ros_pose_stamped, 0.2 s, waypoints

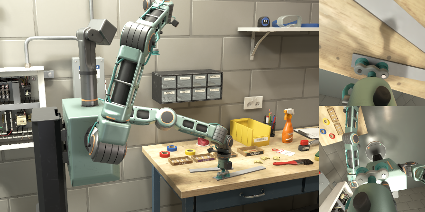R 316 28 1530, 0 0 -100, 0 -100 0, 40. L 702 112 903, 1 0 -100, 99 14 1, 0. Camera -116 -1303 1641, 32 92 -23, 95 -32 0
right_pose: {position: {x: 0.3158, y: 0.0279, z: 1.5301}, orientation: {x: -1.000, y: 0.000, z: 0.000, w: 0.000}}
right_gripper: {position: 0.0400}
left_pose: {position: {x: 0.7024, y: 0.1117, z: 0.9027}, orientation: {x: 0.655, y: 0.756, z: 0.003, w: 0.003}}
left_gripper: {position: 0.0000}

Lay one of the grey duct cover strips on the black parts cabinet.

right_pose: {position: {x: 0.3157, y: 0.0278, z: 1.5380}, orientation: {x: -1.000, y: 0.000, z: 0.001, w: 0.000}}
left_pose: {position: {x: 0.7024, y: 0.1116, z: 0.9107}, orientation: {x: 0.655, y: 0.755, z: 0.004, w: 0.002}}
